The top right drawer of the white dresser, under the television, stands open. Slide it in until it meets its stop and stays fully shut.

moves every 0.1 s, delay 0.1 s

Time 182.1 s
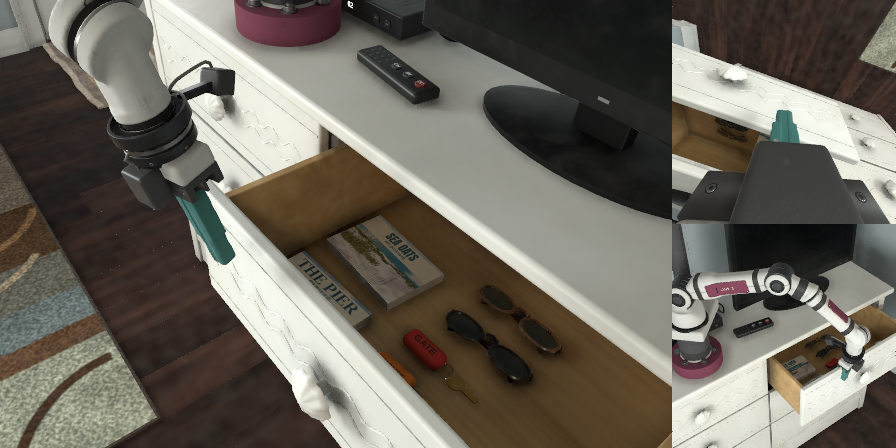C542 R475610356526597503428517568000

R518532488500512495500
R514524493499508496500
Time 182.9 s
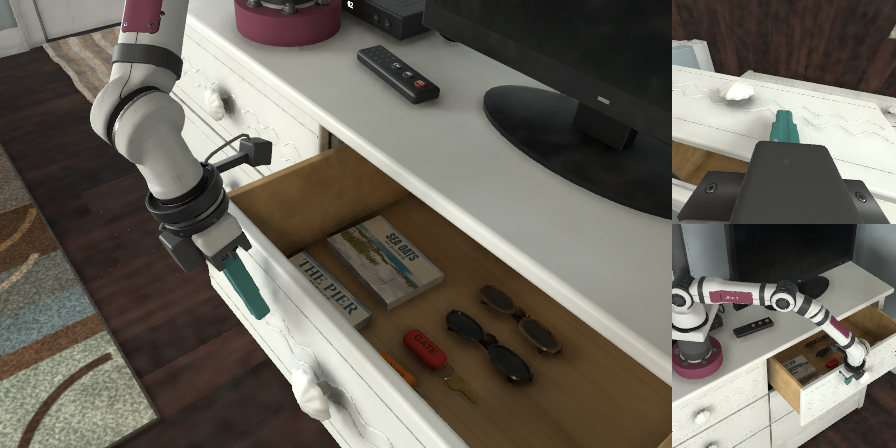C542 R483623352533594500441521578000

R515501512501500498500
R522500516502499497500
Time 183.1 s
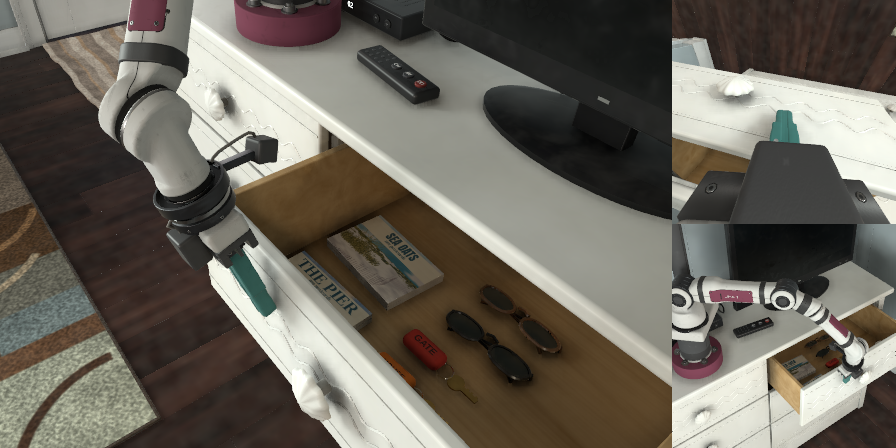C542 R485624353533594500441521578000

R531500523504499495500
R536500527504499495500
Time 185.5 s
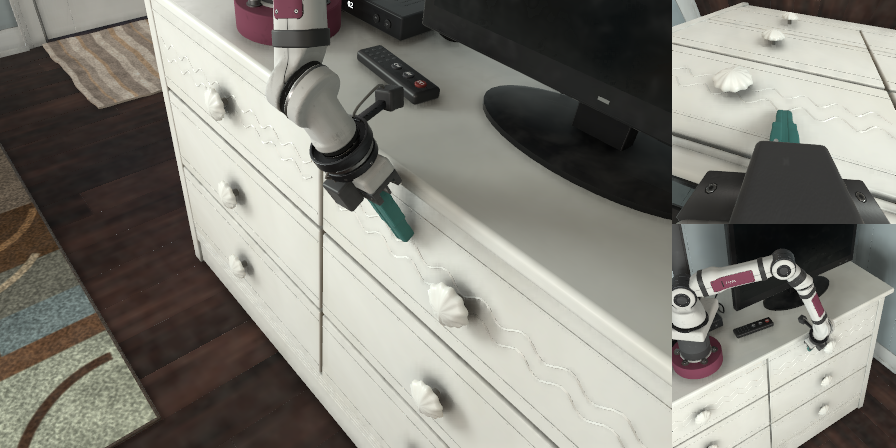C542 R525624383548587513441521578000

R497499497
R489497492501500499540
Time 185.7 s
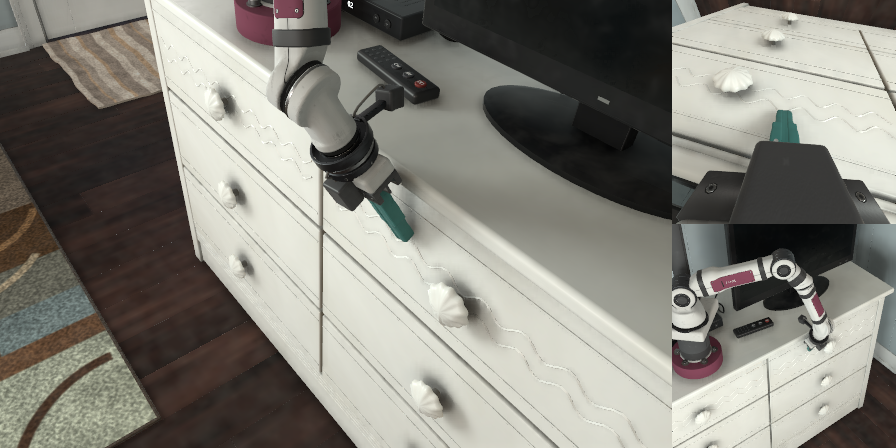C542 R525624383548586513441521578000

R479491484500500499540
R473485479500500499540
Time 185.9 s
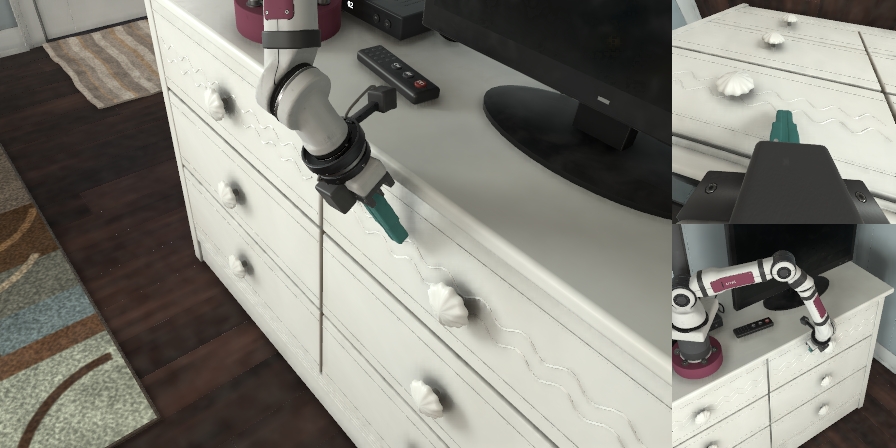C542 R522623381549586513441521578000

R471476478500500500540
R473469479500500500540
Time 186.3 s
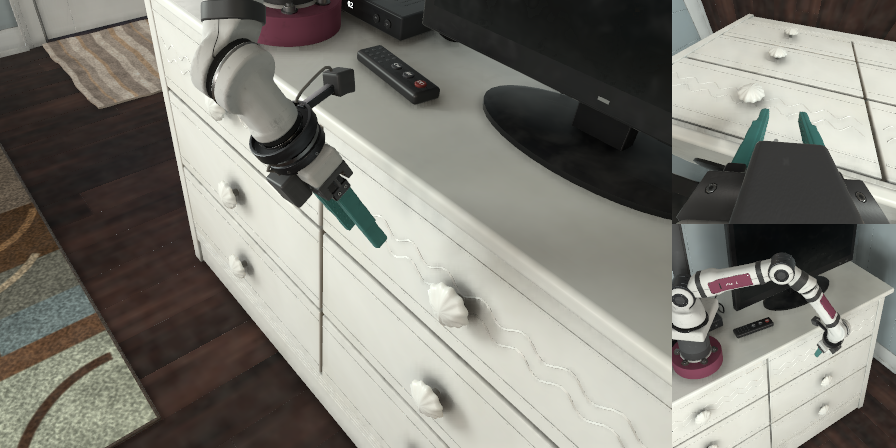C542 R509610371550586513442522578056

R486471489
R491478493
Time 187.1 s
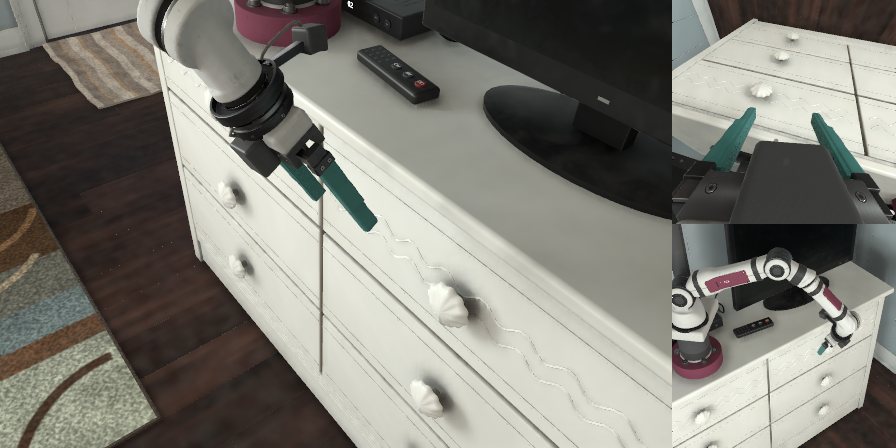C542 R505600368550586513442522578080

hold
hold
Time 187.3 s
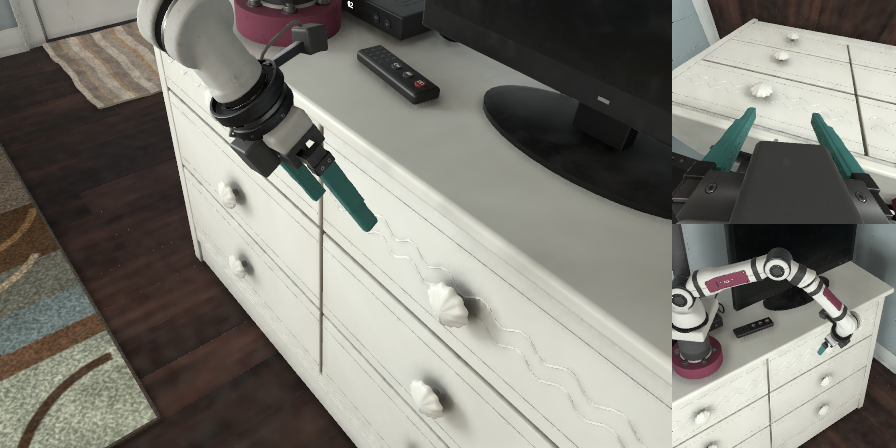C542 R505600368550586513442522578080

hold
hold
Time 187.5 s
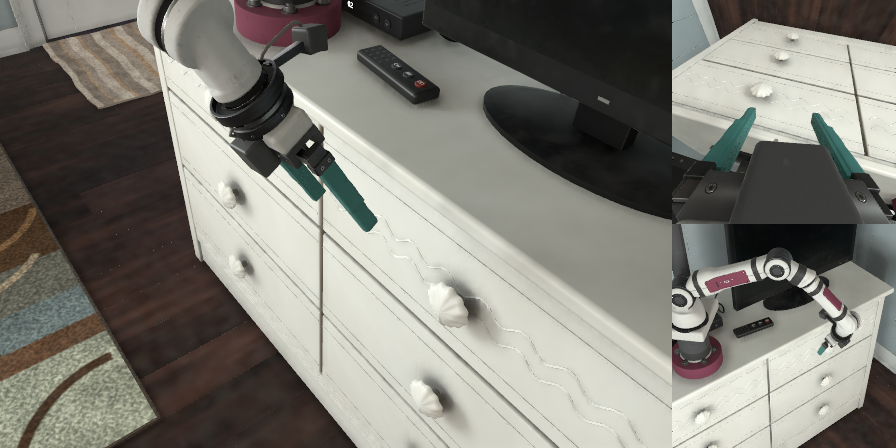C542 R505600368550586513442522578080

done
